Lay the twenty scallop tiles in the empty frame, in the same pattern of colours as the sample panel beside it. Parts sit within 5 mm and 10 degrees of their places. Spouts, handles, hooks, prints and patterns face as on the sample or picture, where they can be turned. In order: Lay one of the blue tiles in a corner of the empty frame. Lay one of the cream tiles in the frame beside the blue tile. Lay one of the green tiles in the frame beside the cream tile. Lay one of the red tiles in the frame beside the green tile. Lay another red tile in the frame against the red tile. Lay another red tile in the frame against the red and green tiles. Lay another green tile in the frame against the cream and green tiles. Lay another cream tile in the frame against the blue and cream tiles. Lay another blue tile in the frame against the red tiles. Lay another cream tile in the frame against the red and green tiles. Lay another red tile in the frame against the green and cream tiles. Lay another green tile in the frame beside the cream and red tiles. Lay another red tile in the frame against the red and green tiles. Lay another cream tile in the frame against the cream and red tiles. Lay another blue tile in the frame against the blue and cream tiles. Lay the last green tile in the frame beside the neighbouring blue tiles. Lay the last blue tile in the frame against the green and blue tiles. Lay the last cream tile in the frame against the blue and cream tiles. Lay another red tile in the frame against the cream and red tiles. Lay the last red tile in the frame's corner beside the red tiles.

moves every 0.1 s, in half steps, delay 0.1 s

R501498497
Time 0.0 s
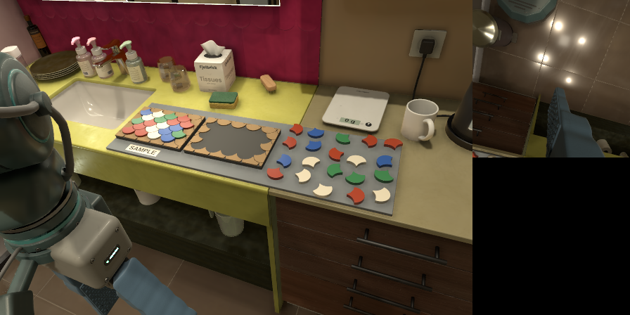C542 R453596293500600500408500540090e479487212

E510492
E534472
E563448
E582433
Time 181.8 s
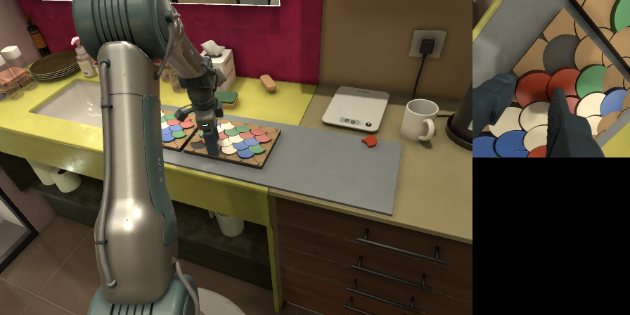C542 R462663449500598521498479598042e459540362

R578490491500474500500
R606494489500464500500
R629496486498456500500
R641498486498450500500
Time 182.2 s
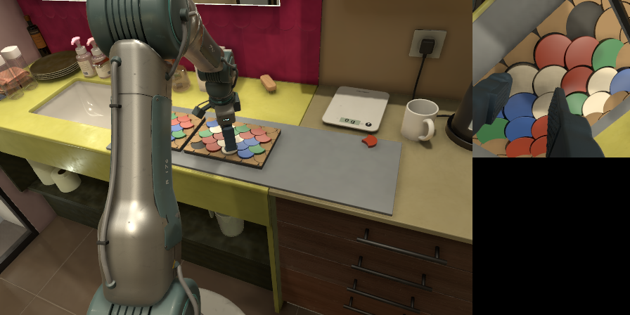C542 R477661448497598520481480596046e467540360

R646498484498446500500
R647498483500446500500
R647498485501448498500
R646498484499448497500
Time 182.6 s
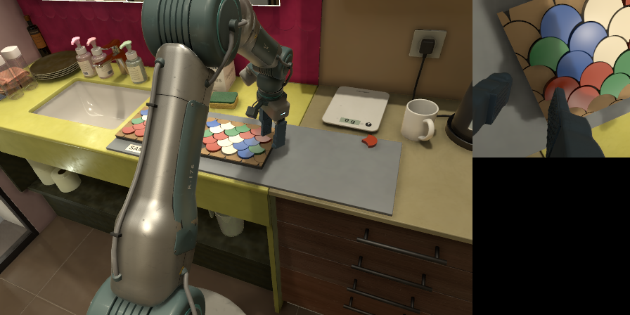C542 R506660446489598516448481583046e482545361

R646498485499446497500
R646498486500446497500
R645498485500448497500
R641498487499450498500
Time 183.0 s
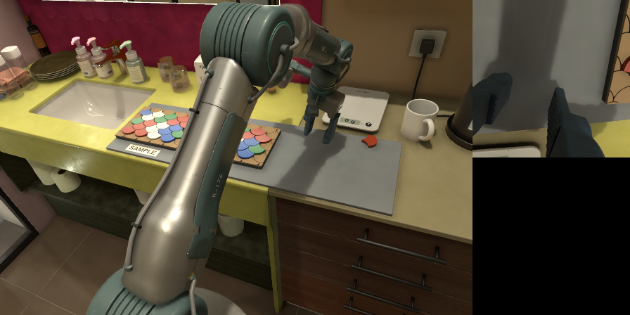C542 R536660443485598511420481558046e499556364

R627502486499454498500
R607508489499462498500
R574514492501472497500
R545518495501482497500
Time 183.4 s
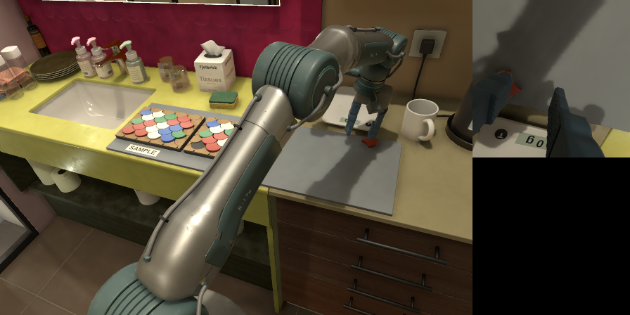C542 R563661441482598505406481529046e515574367

R518512498
R504504499499498498500
hold
hold
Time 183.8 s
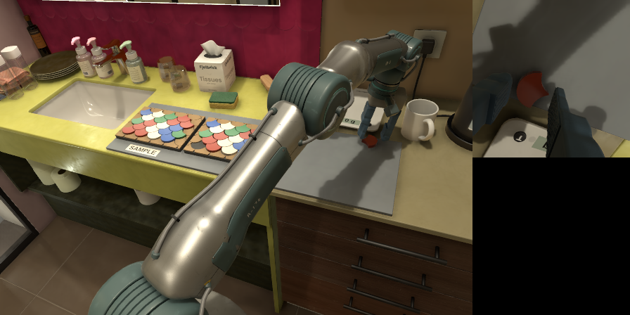C542 R570664440483598504404482521046e519582368

hold
hold
R494496500
R492496500
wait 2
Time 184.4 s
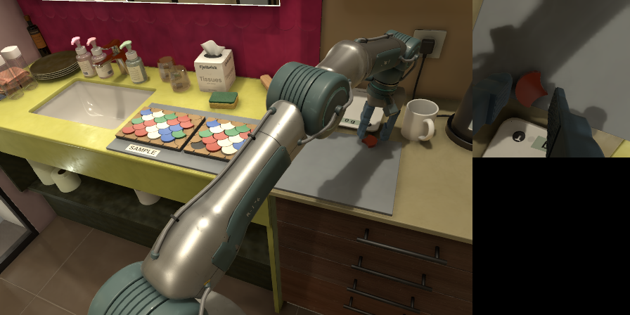C542 R569664441483598504404482521046e519582368

R498496499
hold
R498500499
R498512501500504500500
R499522502
R498522501
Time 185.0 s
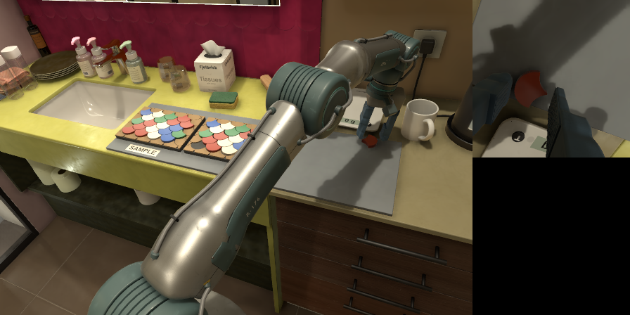C542 R569665441483598504404482522046e519582368

R497516499
hold
R497502499
R497498499500502500488
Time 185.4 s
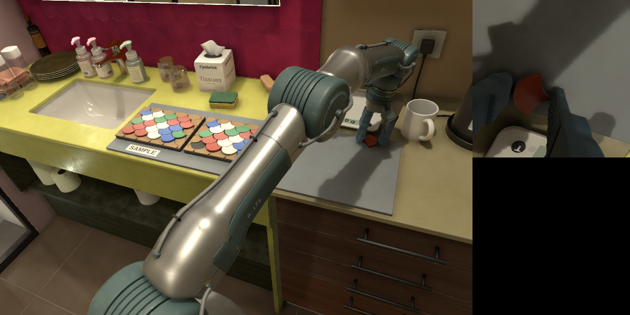C542 R569669441483598504404482523046e519584369

hold
hold
hold
hold
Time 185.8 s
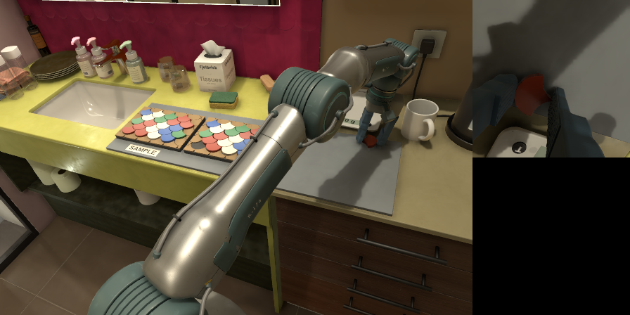C542 R569669441483598504405482524040e519585369

R495496497501500497493
R495496497501500497504
hold
R497498499
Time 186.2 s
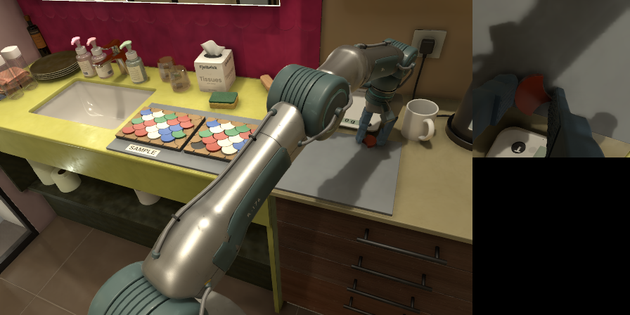C542 R569669441484599505404483524040e519583368

hold
hold
R497480499
R493462498
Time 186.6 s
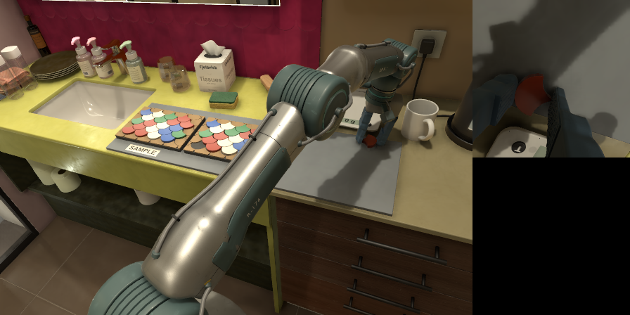C542 R569669441484599505404483524040e519583368

R477452501500508500500
R454458502500518500500
R424472507500530500500
R396484509500542500500
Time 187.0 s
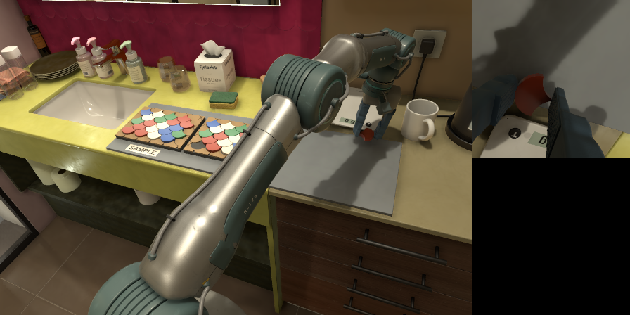C542 R565662442484598506406483529040e516576367

R373492512501552502500
R361496515501556502500
R357496513501558502500
R356496515500560500500
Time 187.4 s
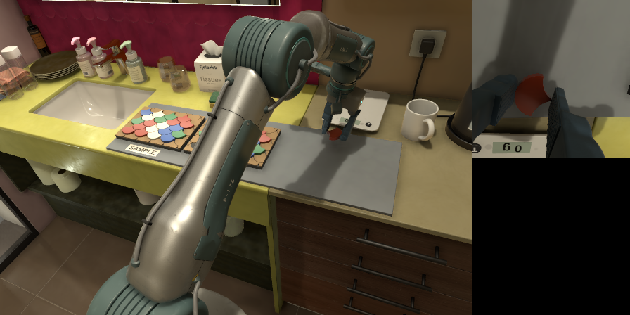C542 R541661444486598511422482559040e502558365

R356496514500560500500
R355498515502560501500
R357496514502560501500
R358496513501560503500
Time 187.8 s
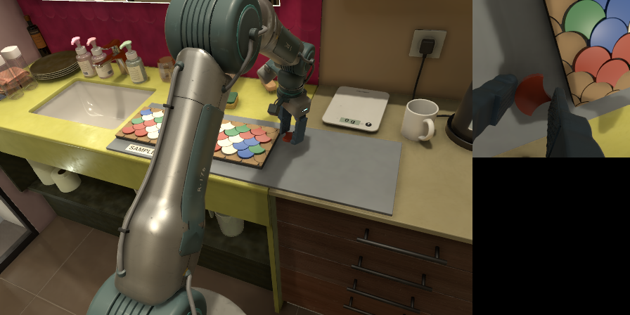C542 R512661447492598516453482587040e485547363

R357496513501560503500
R358498514502560500500
R358496514502560500500
R360498514500558500500
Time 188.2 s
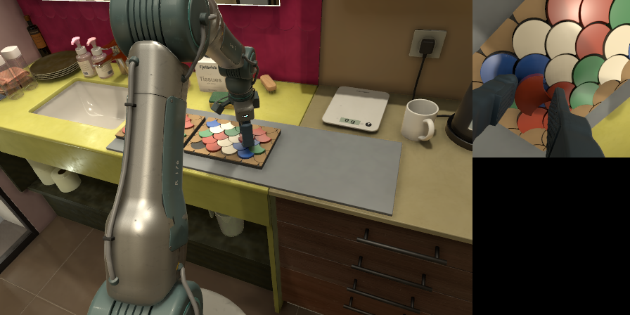C542 R483660450500598519493481598040e468541362

R375496513500554502500
R396498511500546502500
R428506506501532502500
R455512501501520502500
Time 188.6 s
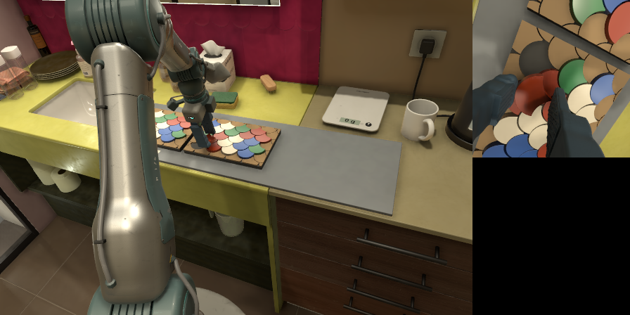C542 R457660453507598518530480593040e454542364

R479510499501510502500
hold
hold
hold
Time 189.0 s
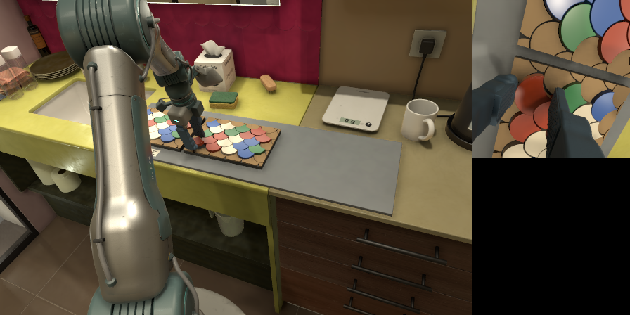C542 R451663453508598518539480590040e451543365

hold
hold
R503498496
R505498497
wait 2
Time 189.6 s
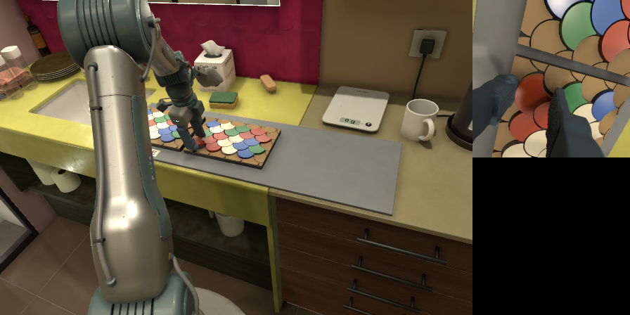C542 R451663453508598518538480590040e451543365

hold
R500502496
R500508496
R502508499
R504504503
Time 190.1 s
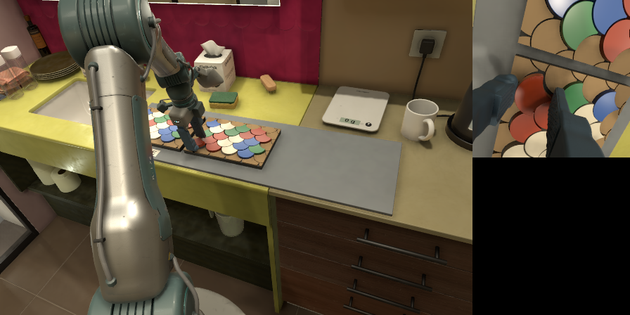C542 R451663453508598518538480590040e451544365

R505500502
R504500500
hold
R501498497500500500510
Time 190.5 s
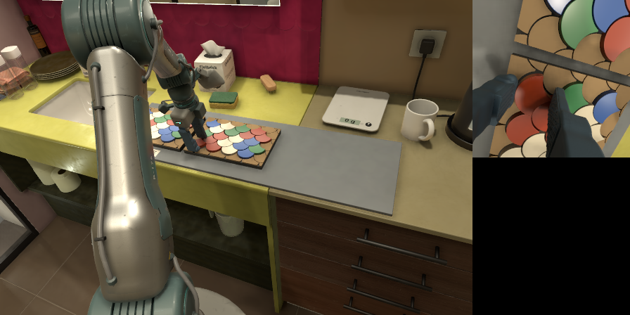C542 R452665454508598518538480590040e452544366

R501498497500500500503
hold
hold
hold
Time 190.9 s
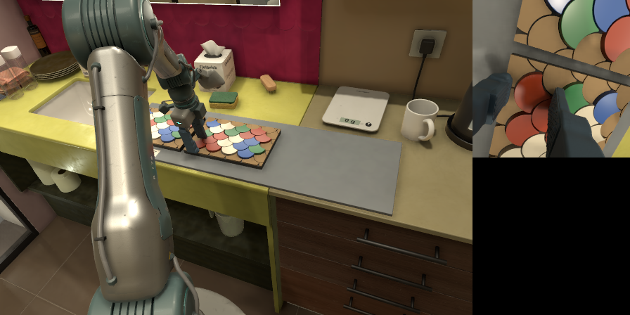C542 R452665454508598518538481590049e452545366

hold
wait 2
R501484497
R501470497500500500540
R499460503500494500540
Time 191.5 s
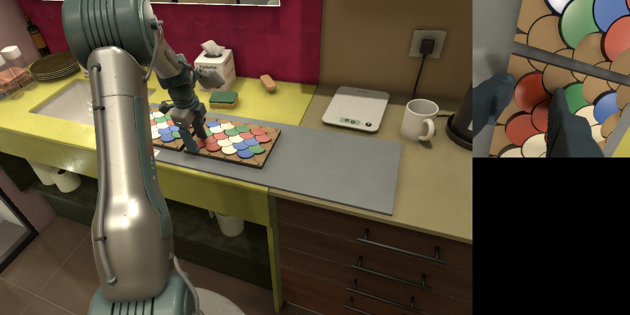C542 R452664454508598518538481590043e452544366

R500456509498488501540
R500432518496480502540
R499402522495472503518
R499370529494466502500
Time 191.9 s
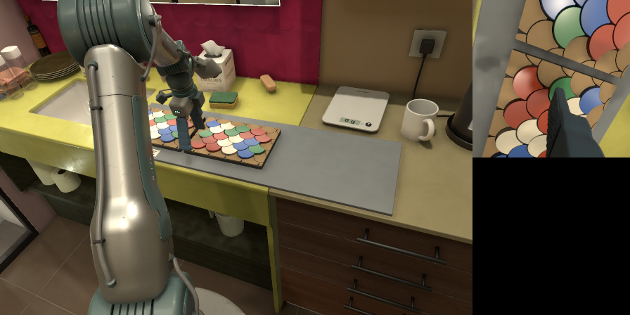C542 R452655456506598517531482593083e452542364

R500356530492464501500
R500362529494466502500
R498384523494470501500
R500416516496480501500
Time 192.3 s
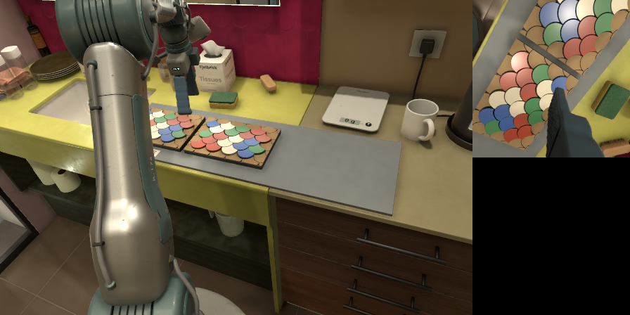C542 R452631462502599513511486599090e454540362

R501446510496488500500
R500474504498494500500
hold
hold
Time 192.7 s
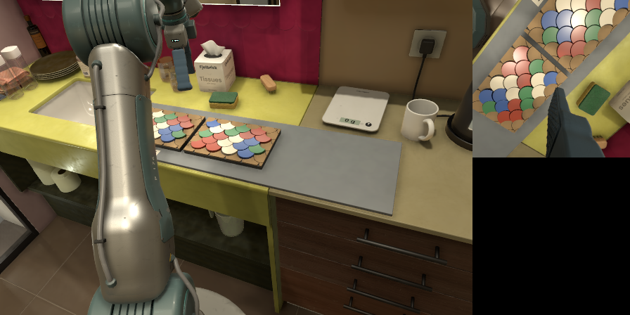C542 R451616465500599510497490599090e454542364

hold
hold
hold
hold
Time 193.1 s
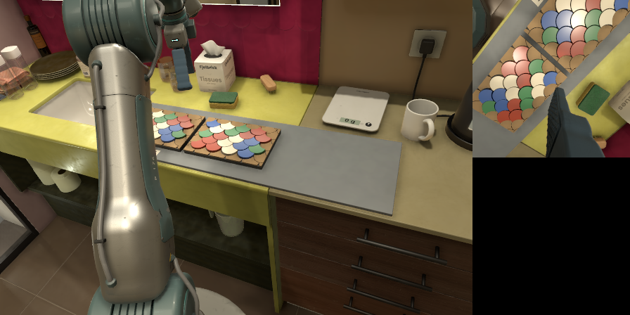C542 R451616465500599510497490599090e454542364

hold
hold
hold
hold
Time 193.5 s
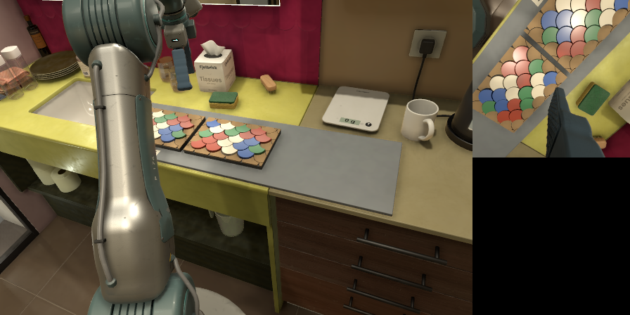C542 R451616465500599510497490599090e454542364

done
